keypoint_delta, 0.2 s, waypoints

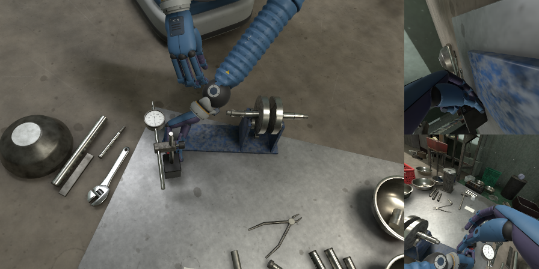R 45 546 481, 40 91 -4, -11 0 -99, 35, tips 15 17 144, 23 66 143, 6 66 142, -11 67 137. L -14 846 392, -9 57 -82, 97 -11 -19, 5, tips 16 -28 145, 16 -58 140, 6 -37 76, -8 -33 64. Camera 865, 7 87 49, 100 -8 0

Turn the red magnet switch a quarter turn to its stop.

R500500500499501496500501505t500500500i500500500m500501500 L498499500495500500504499498t500483499i500508497m500500497r500499498
